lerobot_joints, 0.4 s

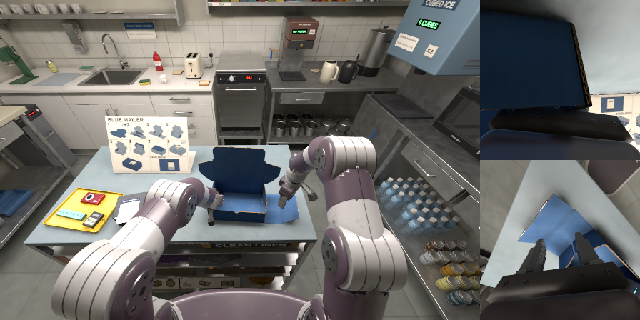R joints 2 30 22 91 5 34 -55, 487 -192 983, 5 5 -100, -76 66 0, 58. L joints -13 14 77 59 -102 14 106, 540 129 911, 57 11 -82, 6 98 17, 21. Torso joints 771. Base. Head 0 43. Camera 23 -1 1652, 73 0 -69, 0 -100 0
{"right_j1.pos": 1.9, "right_j2.pos": 29.8, "right_j3.pos": 22.4, "right_j4.pos": 90.9, "right_j5.pos": 5.3, "right_j6.pos": 34.1, "right_j7.pos": -55.3, "right_grip.pos": 61, "left_j1.pos": -13.2, "left_j2.pos": 14.5, "left_j3.pos": 76.7, "left_j4.pos": 58.8, "left_j5.pos": -102.4, "left_j6.pos": 13.8, "left_j7.pos": 105.5, "left_grip.pos": 22, "t1.pos": 770.9, "forward.pos": 0.0, "left.pos": 0.0, "turn_left.pos": 0.0, "pan.pos": 0.0, "tilt.pos": 43.4}

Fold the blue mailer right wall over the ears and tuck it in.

{"right_j1.pos": 12.1, "right_j2.pos": 30.1, "right_j3.pos": 23.3, "right_j4.pos": 91.9, "right_j5.pos": 9.9, "right_j6.pos": 33.0, "right_j7.pos": -40.5, "right_grip.pos": 61, "left_j1.pos": -14.4, "left_j2.pos": 15.3, "left_j3.pos": 79.9, "left_j4.pos": 55.2, "left_j5.pos": -104.5, "left_j6.pos": 17.7, "left_j7.pos": 106.9, "left_grip.pos": 13, "t1.pos": 770.5, "forward.pos": -0.2, "left.pos": 0.0, "turn_left.pos": 0.0, "pan.pos": 0.0, "tilt.pos": 43.4}
